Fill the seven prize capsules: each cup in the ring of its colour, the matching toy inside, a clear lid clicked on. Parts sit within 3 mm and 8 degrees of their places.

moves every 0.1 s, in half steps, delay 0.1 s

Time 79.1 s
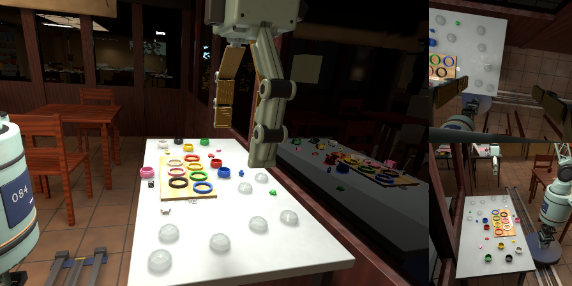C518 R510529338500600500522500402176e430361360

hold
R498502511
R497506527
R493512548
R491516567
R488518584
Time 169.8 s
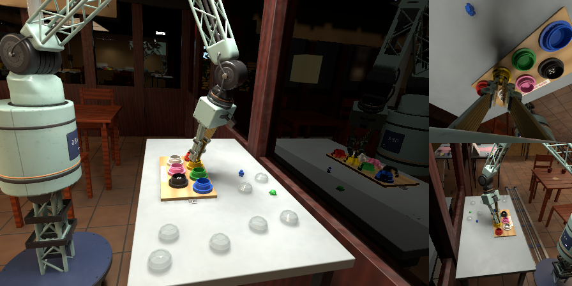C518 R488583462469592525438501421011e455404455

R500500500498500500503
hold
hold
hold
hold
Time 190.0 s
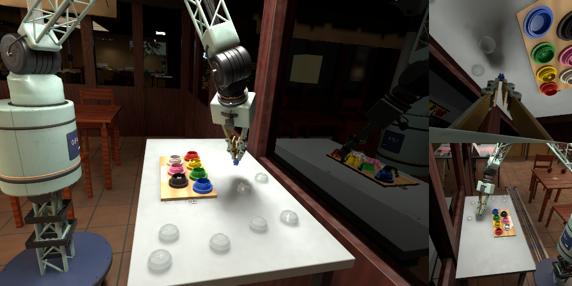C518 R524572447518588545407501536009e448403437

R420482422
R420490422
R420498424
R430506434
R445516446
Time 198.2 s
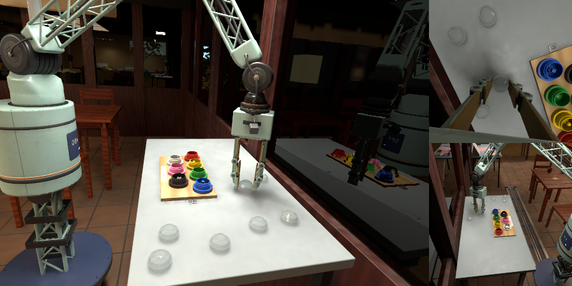C518 R533588426500600500404500527048e459413448

R435450488
R411460485
R400476481
R399488483
R409500485
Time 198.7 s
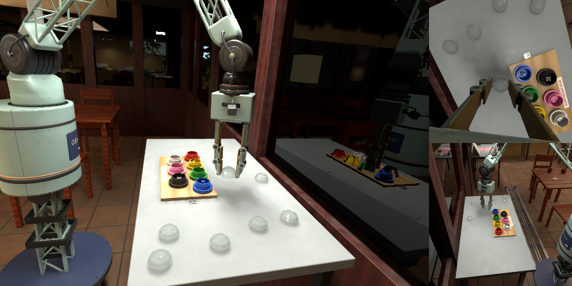C518 R514577423502600500404502528048e446397446

R426508486
R449516491
R472522493499500504500
R489516498
hold
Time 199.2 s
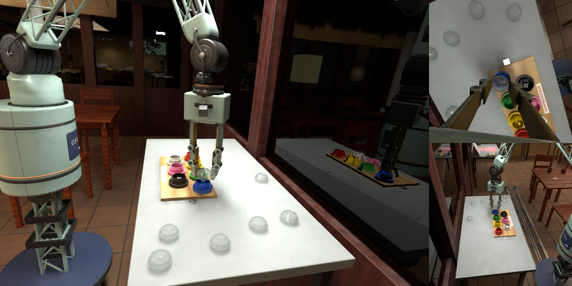C518 R497580420501600500404501527048e441393442

hold
hold
R500508500
R500516500
R500520500
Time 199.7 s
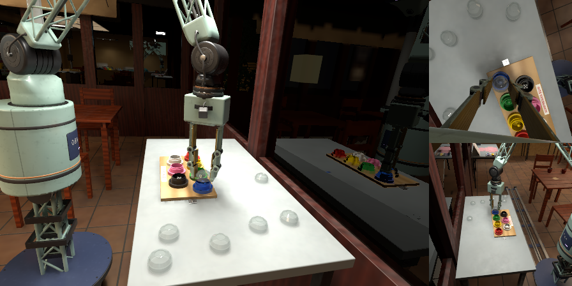C518 R497580420500600500404500527048e442394442

R500516502
hold
hold
hold
R500516500
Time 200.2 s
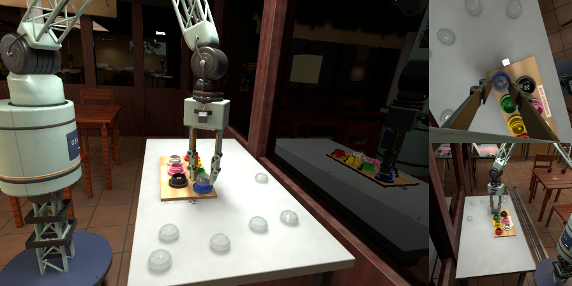C518 R497583421500600500404500527048e443396442

R500524500
R500524500
R500522500
R500520500
hold
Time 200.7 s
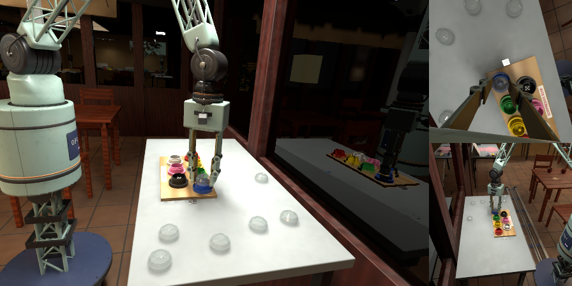C518 R497584420500600500404500527048e444397441

R500516500
R500510500
R500502500500500500519
R500500500
hold
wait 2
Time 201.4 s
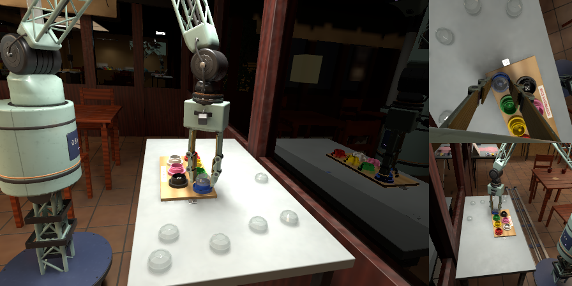C518 R497584420500600500404500527062e444396441

hold
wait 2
R500478500
R502458498
R507448493
R515458483
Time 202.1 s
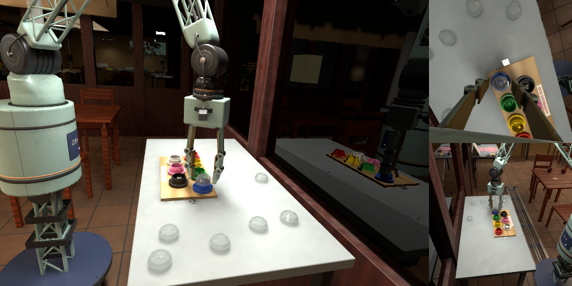C518 R497578420500600500404501527068e440392443

R532474465
R547484448
R564496433
R573502423502500500500
R576506418
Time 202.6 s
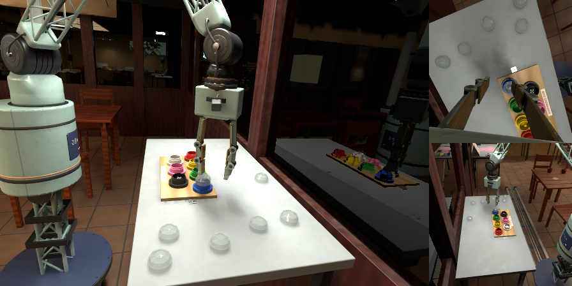C518 R507573410500600500404499527068e441395438

R578510418
R576514418
R574520420
R568528428
R557534438
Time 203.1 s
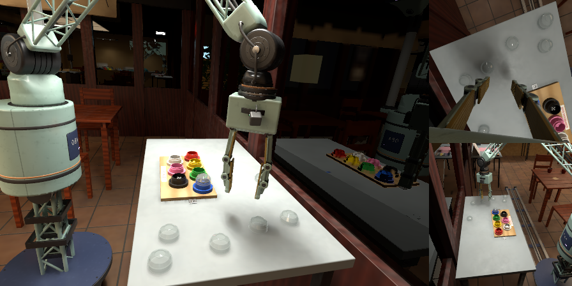C518 R527575388498600502404498527068e450412426

R537538460
R521538480
R507524493
R502510498
hold
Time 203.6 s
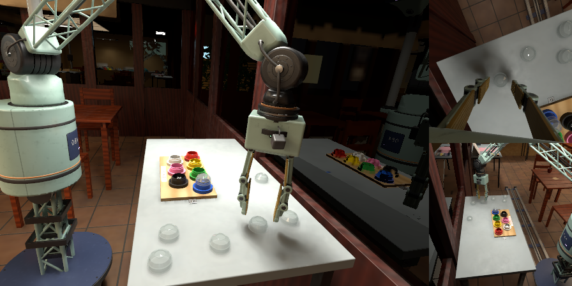C518 R536584379499600502404498527068e455425420

hold
R500522498498500498500
R500540498
R500546498498500500500
R500534500
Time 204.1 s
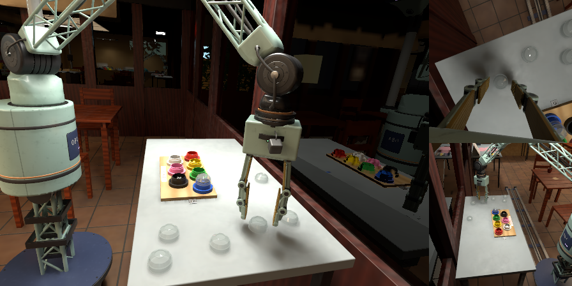C518 R535588379500600500404500527068e456426420

R498518500
hold
hold
R502498500500500498474
hold
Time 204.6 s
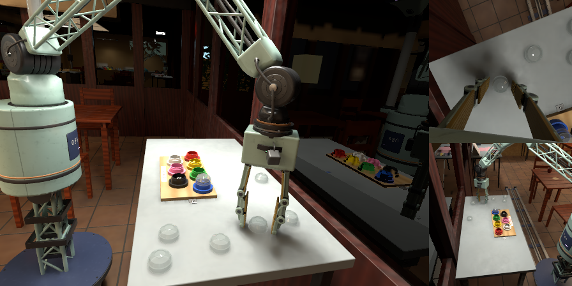C518 R535593378500600500404500527068e457429419

R500500500500500500500
hold
hold
hold
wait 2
R500478500500500500490
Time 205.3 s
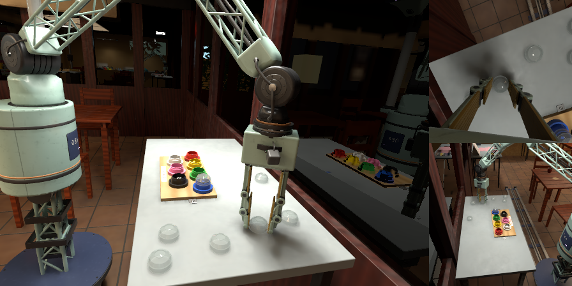C518 R535593378500600499404501527049e457429419

R497456505500500502500
R484438523
R470442543
R454448566
R446456580
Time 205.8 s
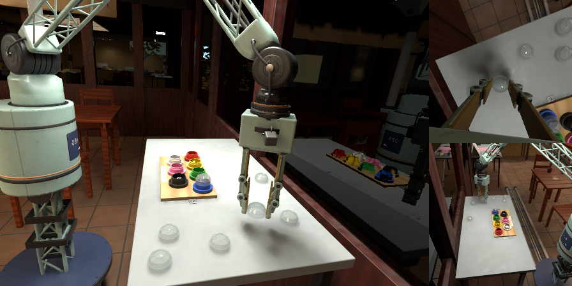C518 R532582383501600499404501527048e453419423

R439470587
R436476590
R436484592
R436490592
R436496592
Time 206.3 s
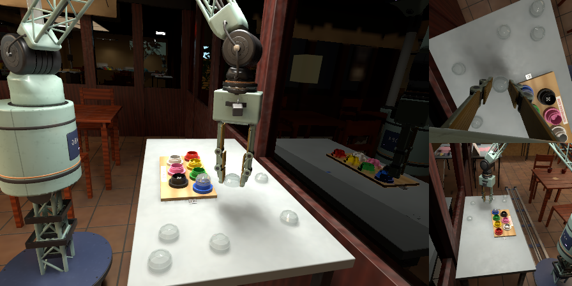C518 R517574406502600498404502527048e445399437

R436500592
R436504592
R436510590
R443516582505500503500
R452522570
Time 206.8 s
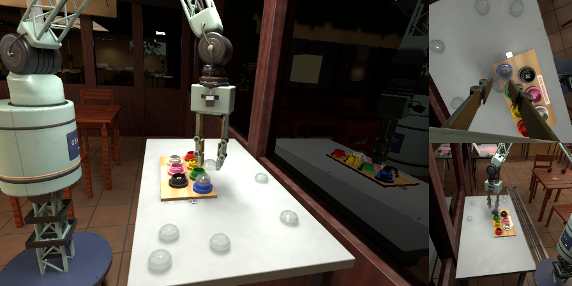C518 R500574430501600498404502527048e440389450

R468528547
R483530526
R494520509
hold
hold
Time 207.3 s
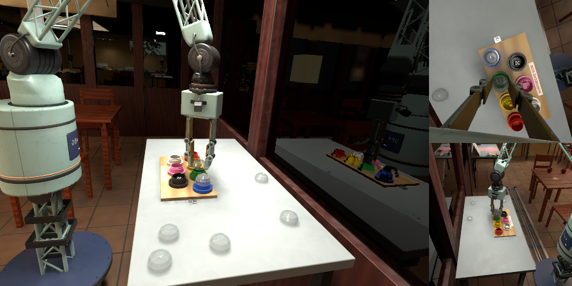C518 R492580441500600500404500527048e442390455

R500502500
hold
hold
R500506500
R500514500
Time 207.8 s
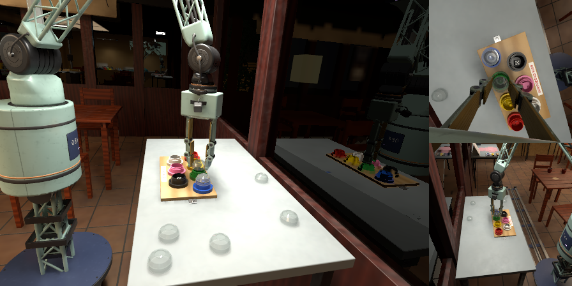C518 R492580441500600500404500527048e442390455

R502518500
R500516500
R500508500
R500502500500500498500
R500504500
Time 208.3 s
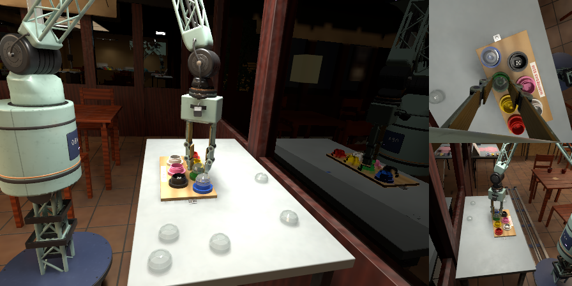C518 R492583441500600500404500527048e444392454

hold
hold
hold
R500514500
R500524500
R500524500
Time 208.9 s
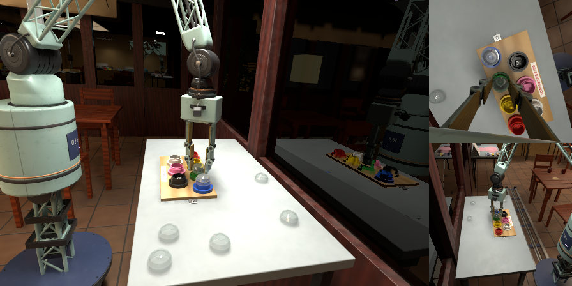C518 R492584441501600500404501527049e444392454

R500522500
hold
hold
R500508500
R500502500498500500519
R500500500
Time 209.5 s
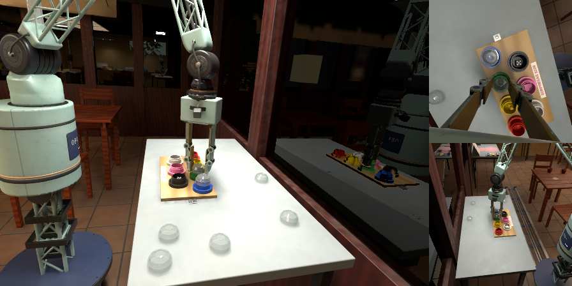C518 R492584441500600500404500527048e444393454

hold
hold
hold
hold
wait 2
R500478500
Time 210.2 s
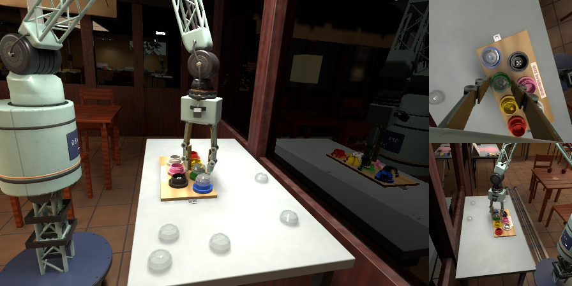C518 R492584441500600499404500527068e444392455

R502456500
R511446502502498500500
R525458503502494502500
R552474506500490502500
R575486510500488500500
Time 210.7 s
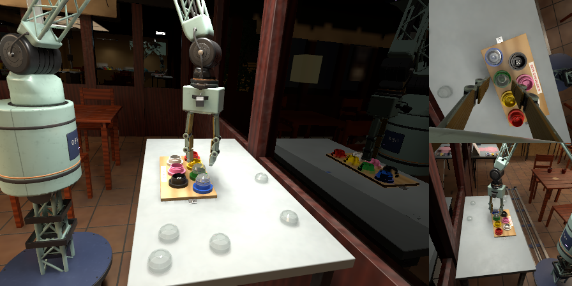C518 R496574441500600500403500525068e440387457

R598496512500486500500
R611500513500482500500
R615504514500482498500
R615510514500482498500
R615514514501482496500
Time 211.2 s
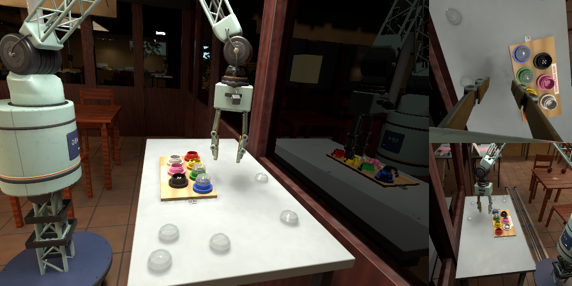C518 R520573444498600500401498512068e449396460

R612520513501482496500
R602526511501484494500
R588532512501484494500
R559540509501488494500
R531538504499492494500
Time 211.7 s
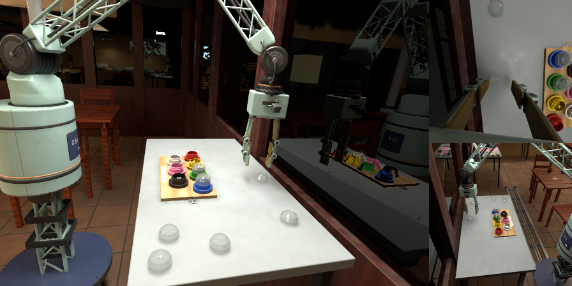C518 R547578448497600501400497496068e463414462

R513524502
hold
hold
hold
R498524498
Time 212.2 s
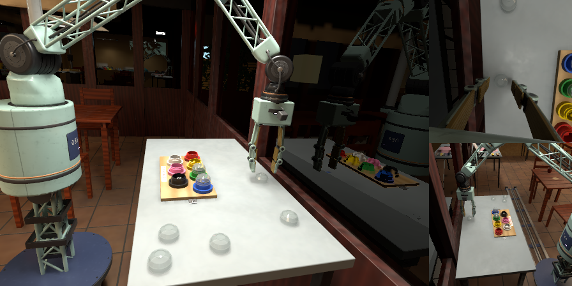C518 R551583448499600500400499492068e466419463

R497544496502500498500
R500548498
R500534498
R500518500
hold
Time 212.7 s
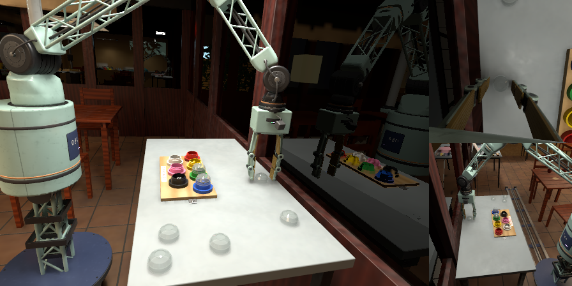C518 R551592448501600501400501492068e469423461

R500498500
R500498500500500498474
hold
hold
hold
